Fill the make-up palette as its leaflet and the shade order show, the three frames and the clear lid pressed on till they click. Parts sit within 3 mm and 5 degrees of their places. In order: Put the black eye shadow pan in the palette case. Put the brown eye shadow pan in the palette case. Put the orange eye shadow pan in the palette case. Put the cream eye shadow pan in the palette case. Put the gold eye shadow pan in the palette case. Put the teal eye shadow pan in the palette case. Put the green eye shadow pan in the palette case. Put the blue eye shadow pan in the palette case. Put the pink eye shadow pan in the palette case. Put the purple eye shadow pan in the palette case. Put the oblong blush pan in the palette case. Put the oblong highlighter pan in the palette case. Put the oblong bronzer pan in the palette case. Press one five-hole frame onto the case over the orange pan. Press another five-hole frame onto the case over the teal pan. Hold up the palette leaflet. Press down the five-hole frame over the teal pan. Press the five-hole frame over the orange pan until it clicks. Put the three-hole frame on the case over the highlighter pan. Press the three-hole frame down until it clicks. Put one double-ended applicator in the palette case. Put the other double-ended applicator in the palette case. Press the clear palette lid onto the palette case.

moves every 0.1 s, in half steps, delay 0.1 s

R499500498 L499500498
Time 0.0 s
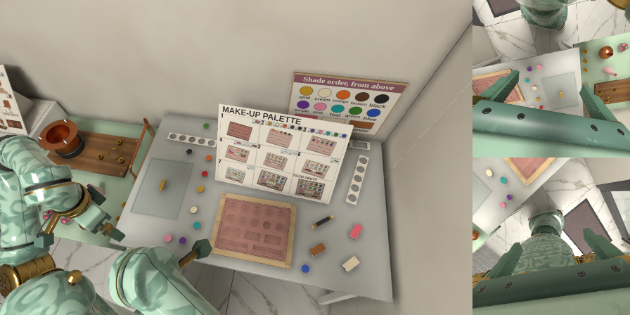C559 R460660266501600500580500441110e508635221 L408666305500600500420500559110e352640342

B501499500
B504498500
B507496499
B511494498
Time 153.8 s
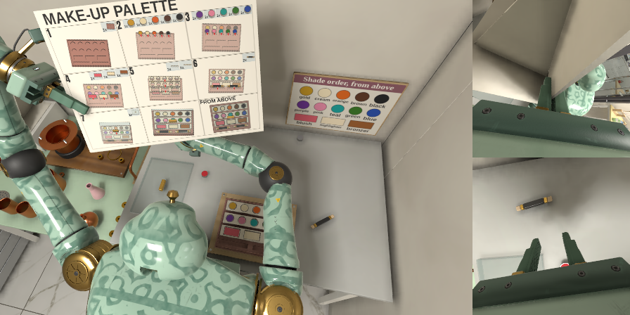C559 R453721394502592540600501493040e515674333 L410617354577559474510449414003e351650336

R528498429490500500500
R532500420486500501500
R533500413484500501500
R533500413485500499500e542514493
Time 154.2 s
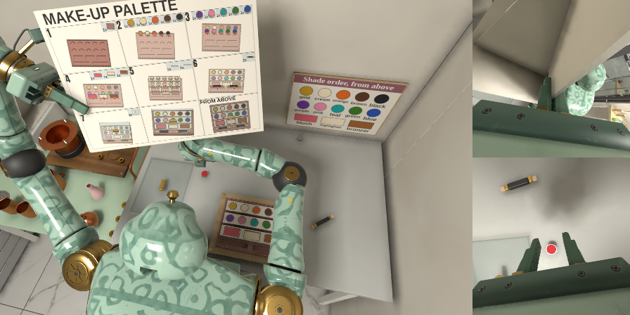C559 R459721380501594533600501494040e525672331 L410617354577559474510449414003e351650336

R533500411485500499500e543514491
R533500411484500499500
R535498411484500501500
R535500411484500501500
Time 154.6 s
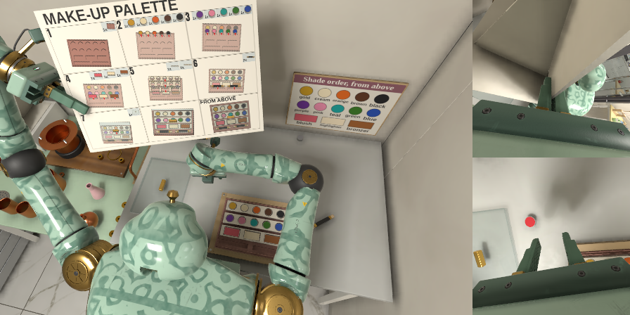C559 R467721359501597522600500494040e538672328 L410617354577559474510449414003e351650336

R533500411484500499500
R533498411485500499500
R531498414485500499500e538520486
R532500418485502499500
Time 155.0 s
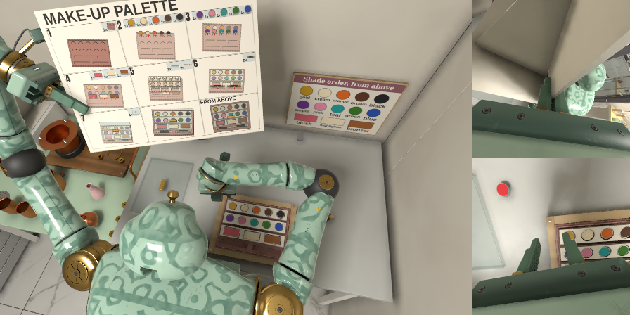C559 R475720341500599513600500494040e546673324 L410617354577559474510449414003e351650336

R529500424486502501500
R523500432488500500500
R519500443490498500500
R515500456492500500500
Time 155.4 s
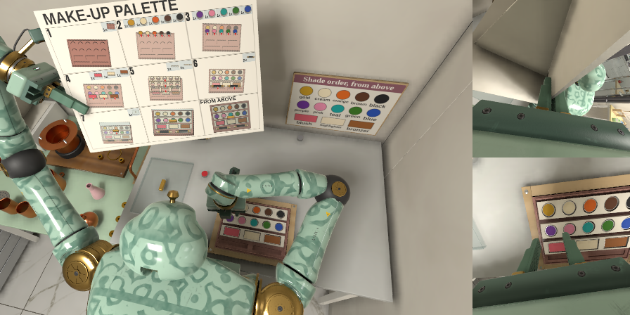C559 R480720328500600505600500493040e551675322 L410617354577559474510449414003e351650336

R510500467494500499500
R506500478
R501500487
R498500492498500500500
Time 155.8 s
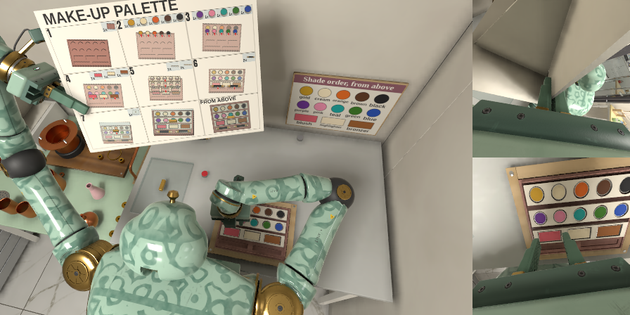C559 R483720321500600501600500494040e554676321 L410617354577559474510449414003e351650336

hold
hold
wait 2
R497502495
hold
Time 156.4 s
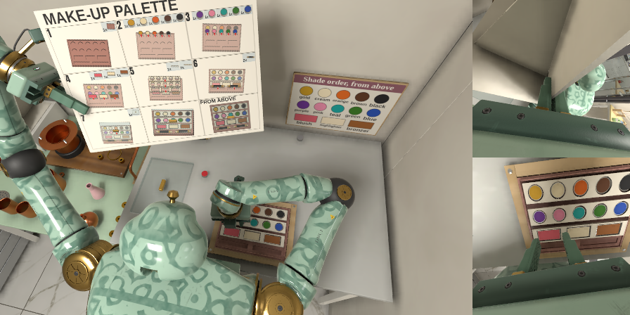C559 R483720321500600500600500493040e554676321 L410617354577559474510449414003e351650336

R497502495
hold
hold
L506506499
L509516504
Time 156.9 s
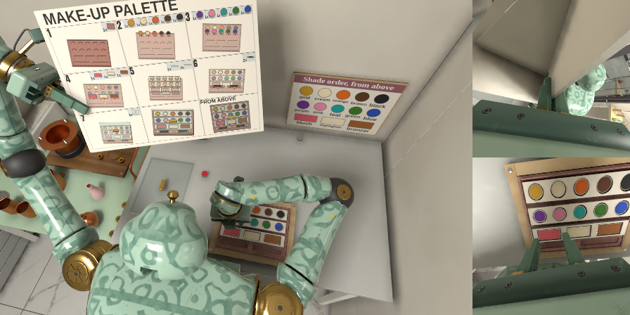C559 R483720320500600500600500494040e553676321 L410617354577559474510449414003e351650336

L513528514
L521540520502504498500
L528550525
L532558528502504498500
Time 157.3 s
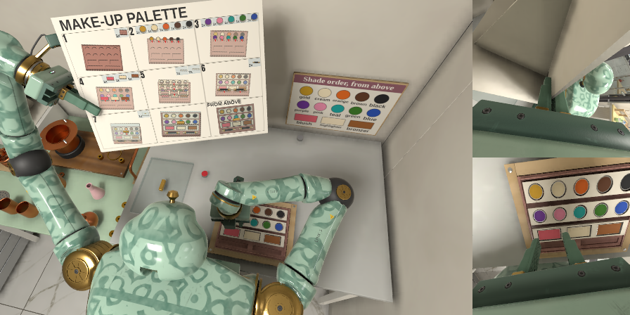C559 R483720320500600500600500494040e553676321 L414626359576559473508450414003e352656340

L535562530499506496500
L539564529499506496500
L542564526502506498500
L544562524502506498500
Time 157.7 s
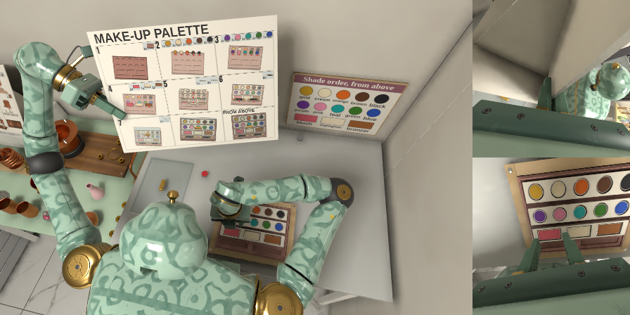C559 R483720320500600500600500494040e553676321 L423640366575558470504449414003e353665345

L546564523502506498500
L545562521502506498500
L549560518502508498500
L551562518501508496500
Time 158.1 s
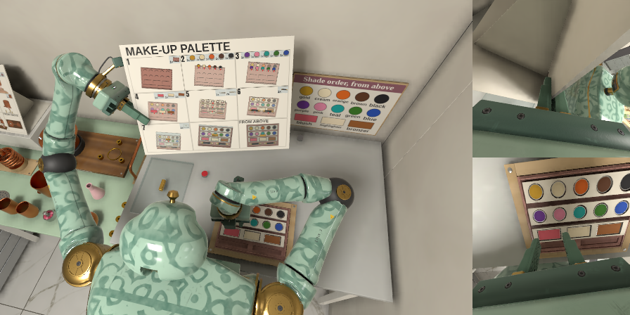C559 R483720320500600500600500494040e553676321 L433654372573559466500450413003e358673349

L552560516501508496500
L551558512500508498500
L553558511500508498500
L555558511502508498500
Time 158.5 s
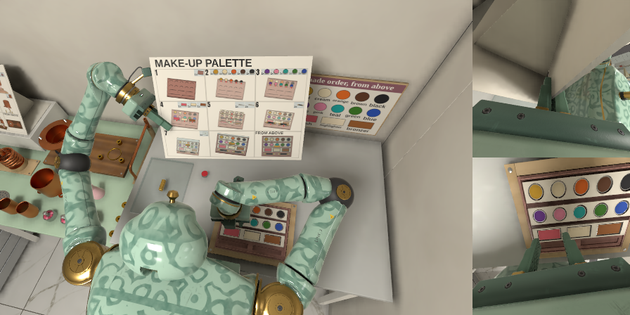C559 R483720320500600500600500494040e553676321 L445667376571559461495449414003e364679353

L557558509501510496500
L557556507501510496500
L556556505502510498500
L558554502502510498500
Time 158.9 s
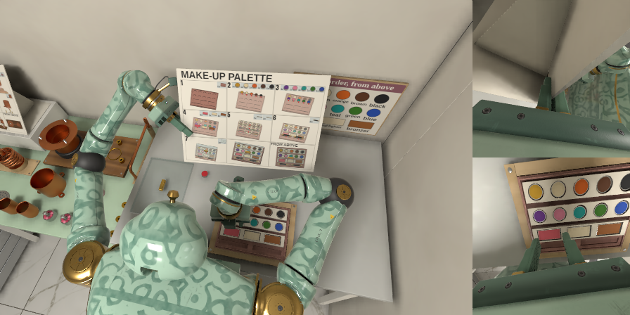C559 R483720320500600500600500494040e553676321 L457680379568559456488450414003e373684356

L560554502499508496500
L557550500499508496500
L549544498501508496500
L542536497501508496500
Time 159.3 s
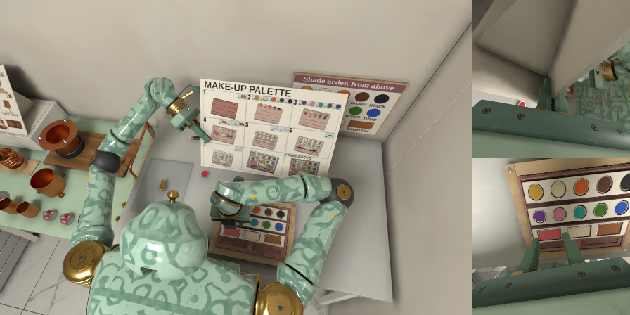C559 R483720320500600500600500494040e553676321 L468690380565559452482450415003e381687358

L534528495501506496500
L527522492500504498500
L519516494500502498500
L513510493499502496500
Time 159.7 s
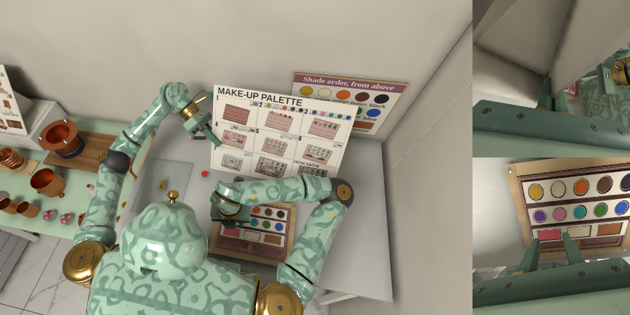C559 R483720320500600500600500494040e553676321 L476696380563559449479450416003e389689359

hold
L501500494
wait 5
L498498492
hold
hold
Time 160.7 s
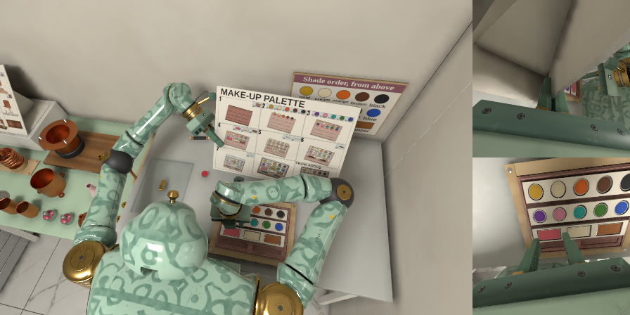C559 R483720320500600500600500494040e553676321 L477697380562559449478450416003e391689359

hold
L499512494
L499526494e521516502
L498544492e518528500
L498558492e516532501
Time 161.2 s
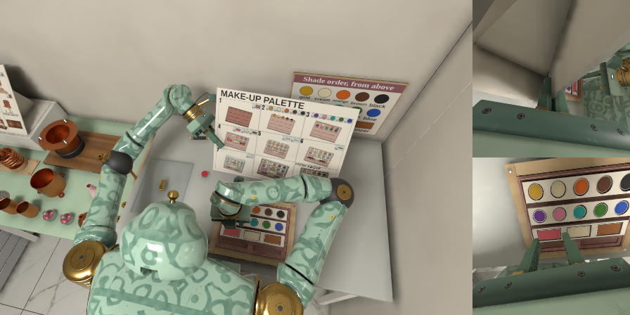C559 R483720320500600500600500494040e553676321 L477701380562559449478450416003e390693359

L499558494e518532500
L499548494e518524500
L498536492e518514500
L496522493e519508502
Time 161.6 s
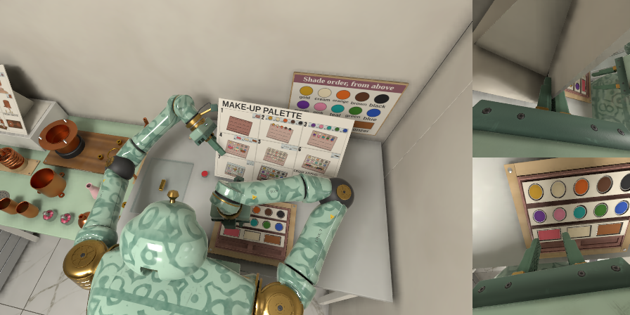C559 R483720320500600500600500493040e553676321 L477713380563559449478450416003e389699358

L499510494e523504503
L499504494500500502533e525496503
hold
hold
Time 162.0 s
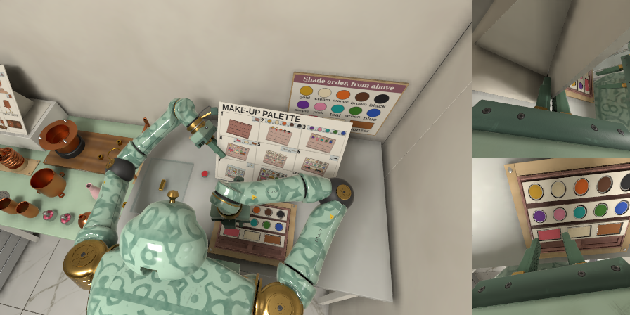C559 R483720320500600500600500494040e553676321 L477715380562559449479450416034e389700358

hold
L497500495
L488490502
L476478511
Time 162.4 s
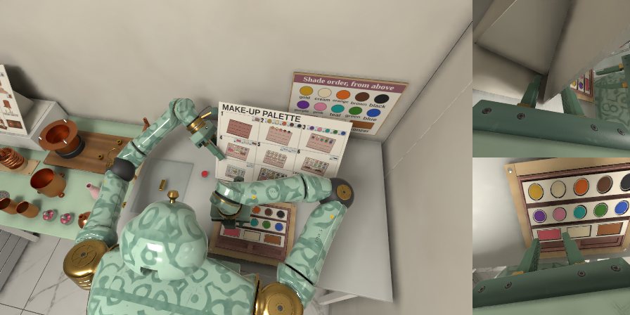C559 R483720320500600500600500494040e553676321 L476714380562559449478450416036e389700358

L465470520
L460466525
L467472519
L477480509
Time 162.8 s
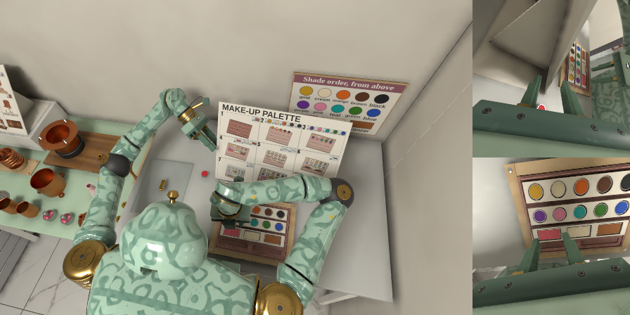C559 R483720320500600500600500494040e553676321 L468707387562559449478450416036e387693358

L489492498
L496500493
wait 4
L500504492
hold
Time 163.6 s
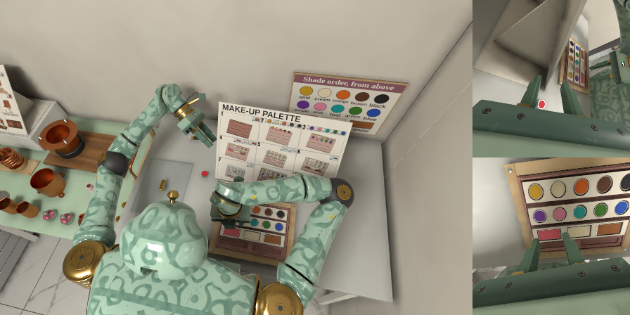C559 R483720320500600500600500494040e553676321 L467705388562559449479450416036e386691359

hold
hold
R497500496500500500487 L484508499503498505491
R498498498 L464514512509496512500
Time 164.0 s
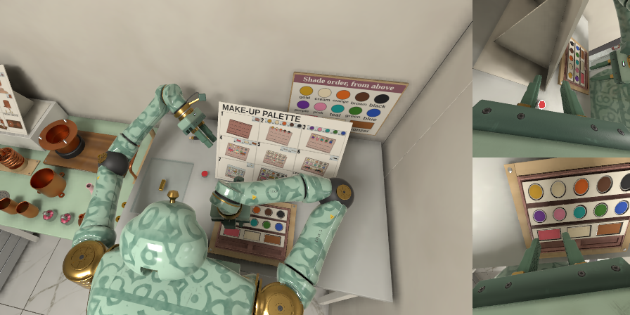C559 R483720320500600500600500493040e553676321 L467706388562560449479450416036e387691359

L434522526517492521500
L412530537523490530500
L397532544526488537500
L389534548527486541500
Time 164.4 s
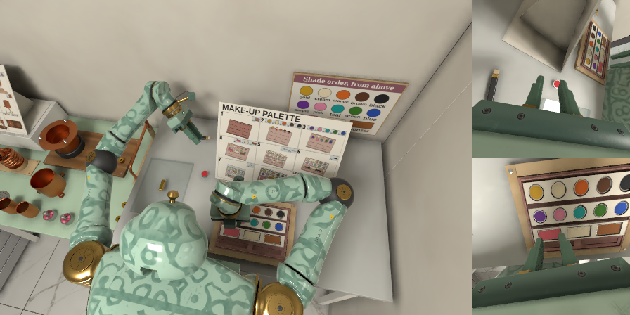C559 R483720321500600500600500493027e553676321 L448712398550579465496462408027e376685357

L385534548527486541500
L384534551525486544500
L388530550524488544500
L391528547523488542500
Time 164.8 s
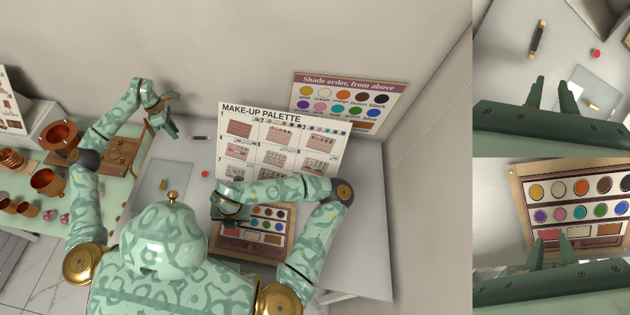C559 R483720321500600500600500493027e553676321 L423719411524596486515482403027e368678355

L406524538520488537500
L425518530514490530500
L449512519510494520500
L469508510507498513500
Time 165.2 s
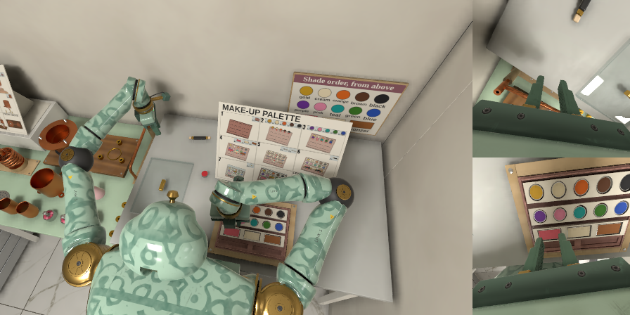C559 R483720321500600500600500493027e553676321 L407722418505600498524497403027e366676354

L486506501504498507500
hold
L499502494
hold
B500500499
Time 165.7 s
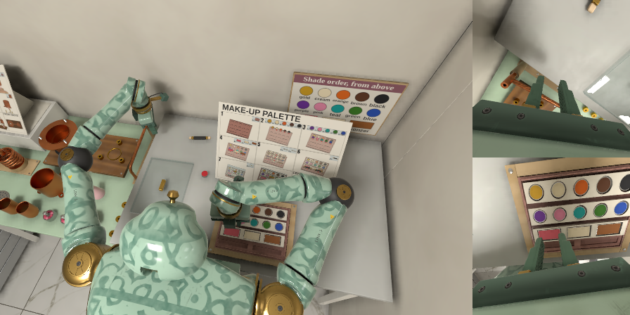C559 R483720321500600500600500493027e553676321 L404723420500600500525500403027e366675353

B497502490
B493507474
B489511458
B486514445
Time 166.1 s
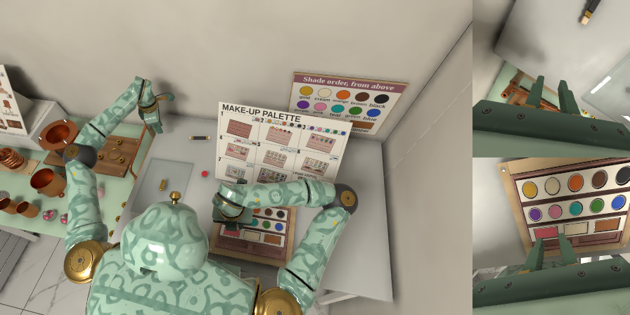C559 R486720316500600500599500486027e556676310 L415724421500600500518500402027e370675356

B484516439
B484517437
B486515443
B488512453
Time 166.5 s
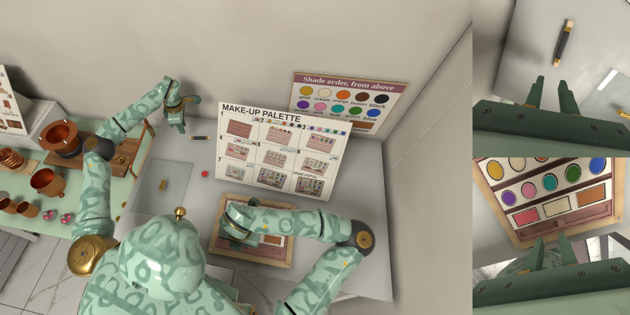C559 R490720303500600500595500470027e558676291 L436723418500600500502500400027e380675362

R496502497 B492508469
B496503486
hold
L501504490
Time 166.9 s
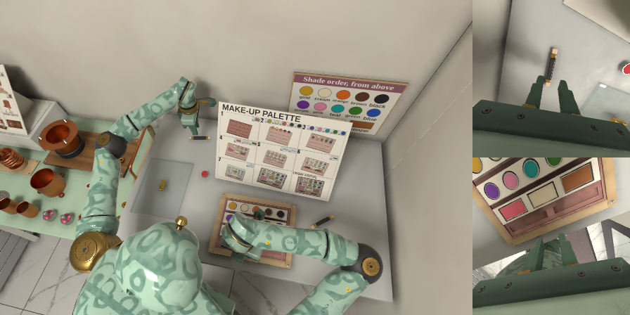C559 R491720298500600500593500463027e558676276 L447723417500600500494500400027e388675365

L500502488
L500500488500502500500
hold
hold
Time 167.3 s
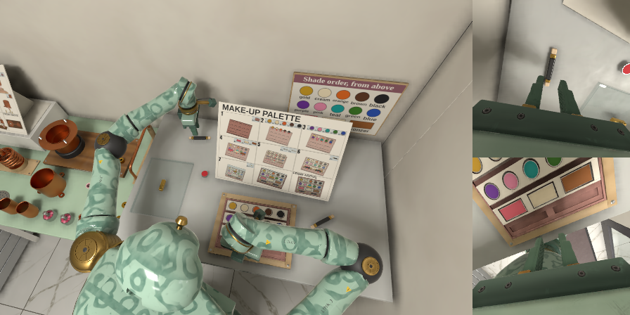C559 R491720298500600500593500463027e558676277 L447723416500600500494500400027e388675365

hold
R500502496 L500516493500500500500
L503534494500498500500
L506550494
L504556495500500500500
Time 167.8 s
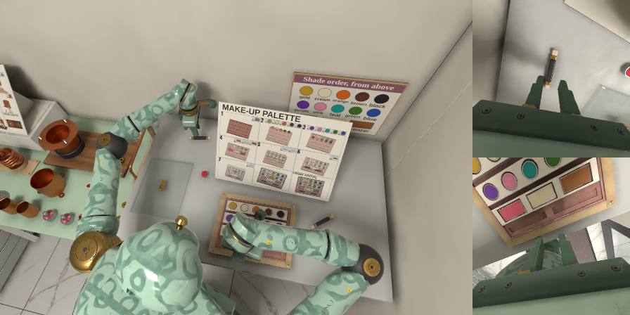C559 R492720298500600500593500463027e558676276 L447726417500600500495500400027e388677365

L502546492
L501530490502500499500
L500514491
L500506491500500500480
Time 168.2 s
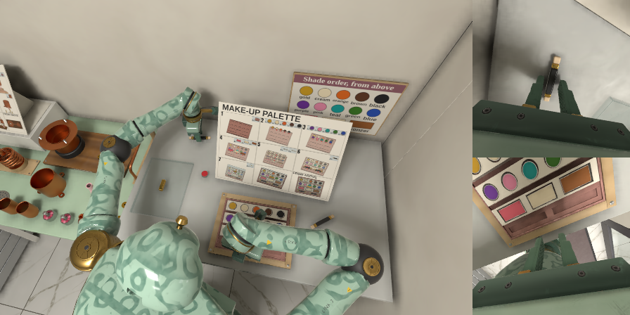C559 R492720298500600500593500463027e558676276 L448736417500600500496500400027e388682366

hold
hold
hold
R499500498 L500498491
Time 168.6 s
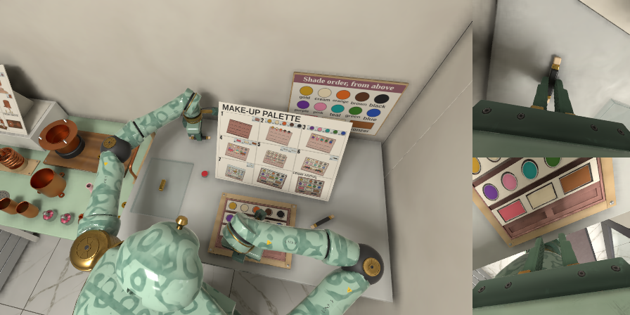C559 R492720298500600500593500463027e558676276 L448736417500600500497500400012e388682366

R511502503500504500500 L500484491
R529502511500510500500 L499466489
R556502521500518500500 L488442484500504500500
R580502531500526500500 L480428472502506499500
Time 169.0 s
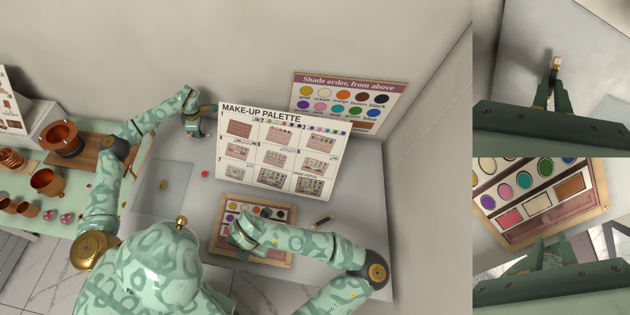C559 R497720300500600500591500458027e561676273 L447731417500600500497500400012e388680366

R595504538500530500500 L476448438502506499500
R602504541502532499500 L477482403503506501500
R604504542502532499500 L490500390
R605504543502532499500 L508504385498504501500
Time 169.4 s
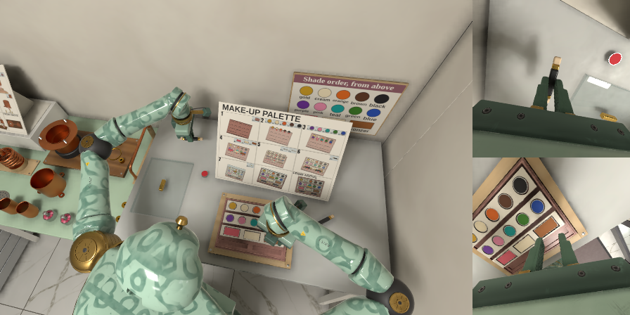C559 R518721309500600500579500439027e569676258 L442721403501600504494504400012e376675363

R608506544502532499500 L517504380498506501500
R607506542501532497500 L518502382500504500500
R602506541501532497500 L519502381500504500500e524520509
R595510538502530499500 L520502382500504500500
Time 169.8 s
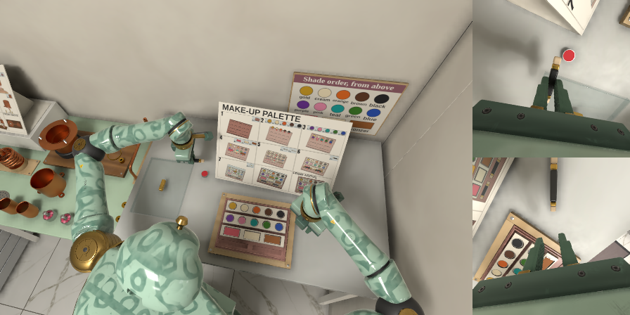C559 R545722320500600499559500420027e572676250 L446722376501600506490506401012e371678362

R581520532502524499500 L529502385500504500500
R560526524501520497500 L536502385500504500500
R533528513501514497500 L545502389500504500500
R512524505502508499500 L552502394500504500500
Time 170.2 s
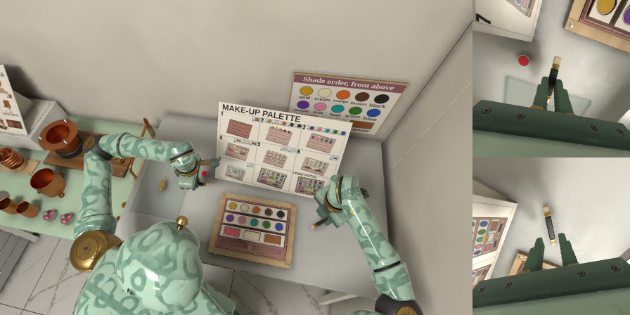C559 R559727326500600499546499411027e572678251 L454722352500600508487508401012e382678365

R503516501502504499500 L561502394501506497500
L565502396501506497500
L566502398502504499500e619514490
Re490514531 L567502400502504499500e618518481
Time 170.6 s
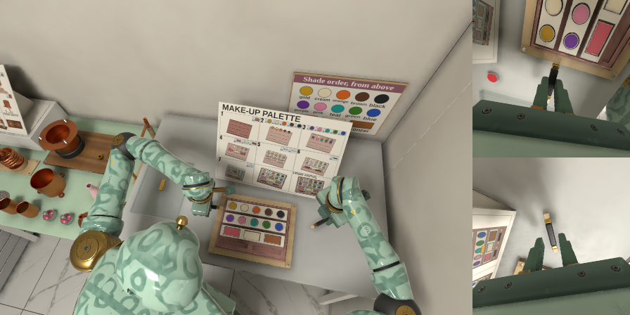C559 R559729326500600500545500411027e572679251 L465722333501600509484509402012e399678365

R498500497 L564504403
L561508410499504498500
L551516425502504499500
L539524443
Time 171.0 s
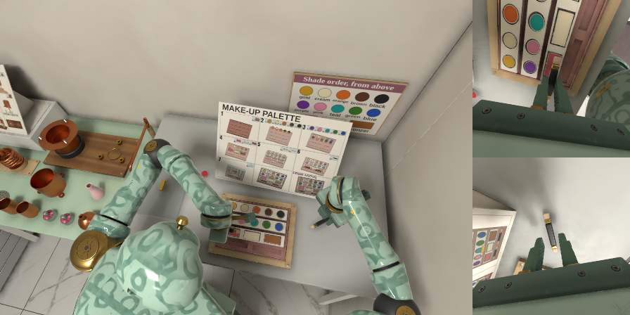C559 R560729326500600500545500411027e572680251 L479723314502599511482511402012e425679359

L523528464499502498500
L511526482
L502514492
hold
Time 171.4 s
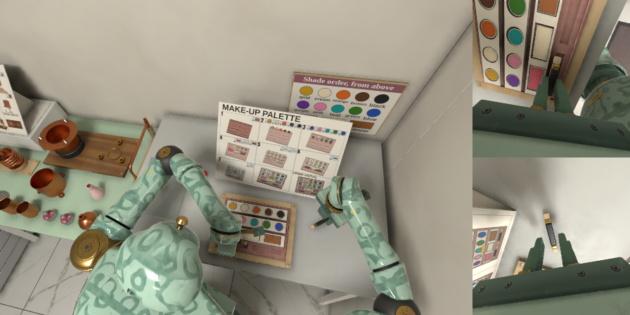C559 R559729326500600500545500411027e572680251 L483728308502599511481511403012e434682354

L500502496
hold
R496502498502500499500
R493504495504500491500 L498508492
R492510493508500482500 L497516490
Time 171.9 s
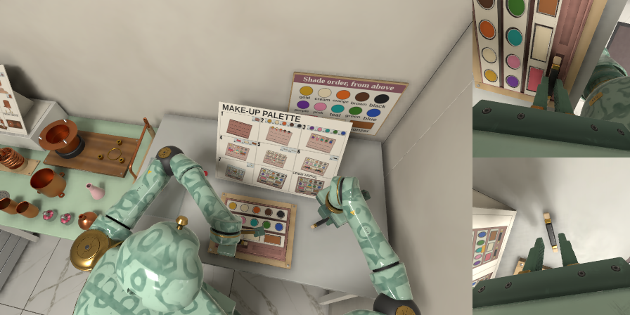C559 R559729326502600501545500411027e572680250 L483729308502599511481511402012e434682354

R495518496513502474500 L498518492502502499500
R501526497515502470500 L499516494
R502528499510500481500 L500512496500500500500
R502526499503500494500 L498508497
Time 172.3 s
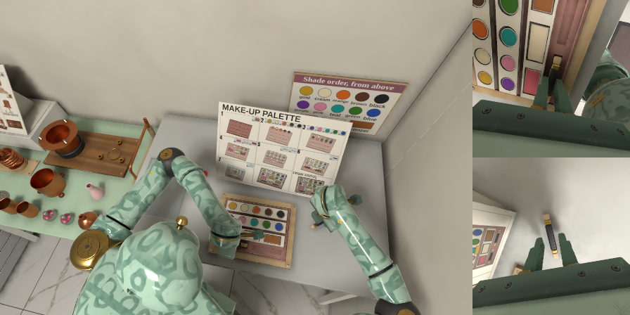C559 R559733326520597510544500410027e573681249 L483732307503599511480512403012e435684354

R499518498
R499506498500500500480 L498502497500500500510
L500502496500500500504
hold
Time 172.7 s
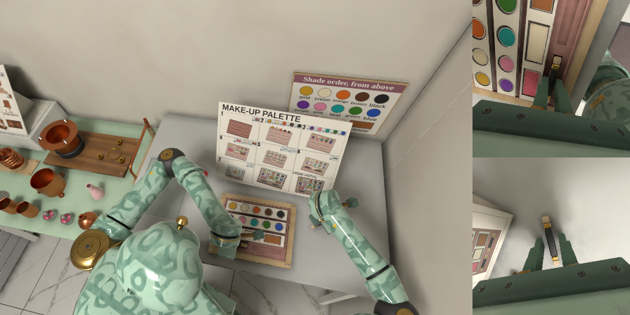C559 R559736326521597510544500410027e573683249 L483733307503599511480511403013e434685354

L500502496
hold
R498498497 L498498497
R498494497 L500492496
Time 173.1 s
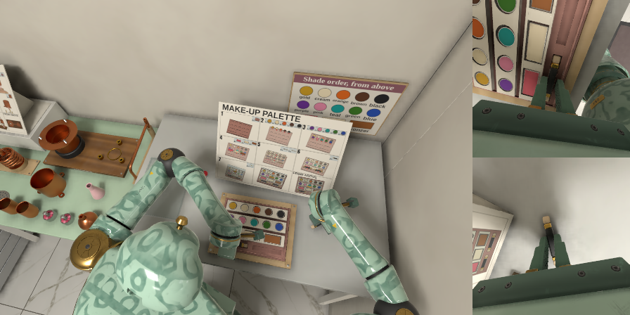C559 R559736326521597510544500410012e573683249 L483733307503599511480511403016e434685354

R496488498 L500488496496500500500
R496484498 L499484494490500503500
R496482498 L496480493486500503500
R498480497 L498480492485500502500
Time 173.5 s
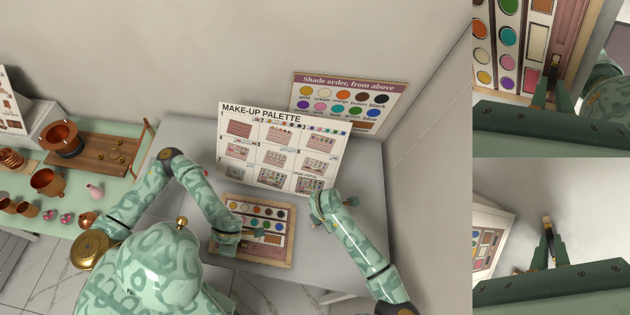C559 R559734326521597511544500410012e573681249 L483730307501600506480506402016e434684354

R498480497 L499488494491500500500
R498484497
R498492497
hold
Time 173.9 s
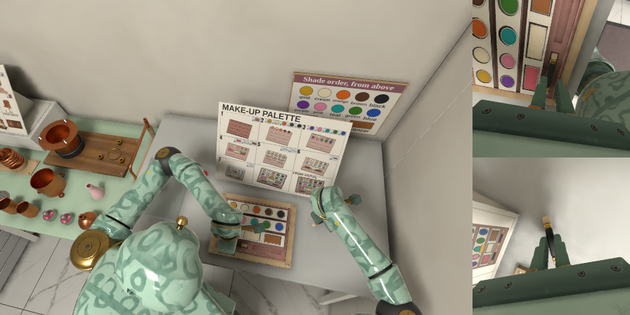C559 R559730326521597510544500410012e573679249 L483727307501600500480501402016e432685355

hold
hold
hold
L499502494
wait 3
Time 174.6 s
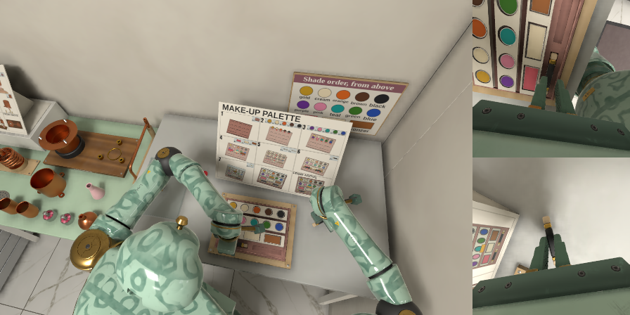C559 R559730326521597510544500410012e573679249 L483727306501600501480501402016e432685355

R490488494501504502500 L489488501498508501500
R478476490503510501500 L478478510498518501500
R452470477503518501500 L455478530500532500500e437492531
R426474464503526501500 L432482550500546500512
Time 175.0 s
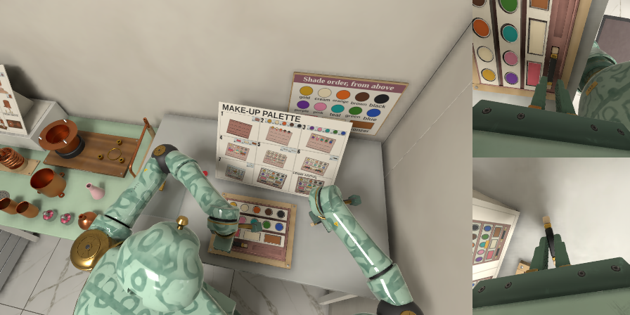C559 R556726325522597511539501408012e573678248 L480724309500600500470500405016e430683356

R409484458504532502500 L417490561501554502500
R402492453504534502500 L411498567501558502500
R398498450504534502500e482516554 L410500568500558500500
R396502451505534501500e479520560 L408500569500558500500
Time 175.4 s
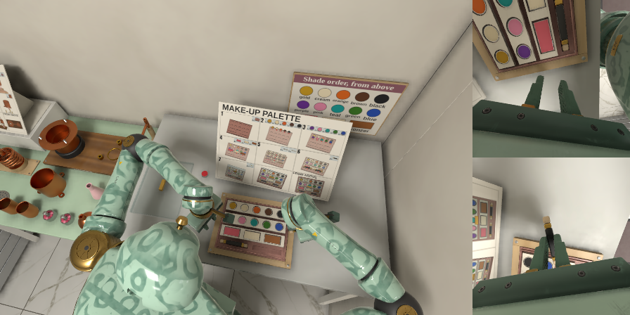C559 R537723316523597509516506401012e571676252 L462722324501600500435500424028e407679364

R397504453504534500500 L407500571501560502500
R405506455503532501500e470506565 L409500570501558502500
R421512462503528501500e473512557 L409500570501558502500
R439518470503520501500e478514542 L410500568501558502500
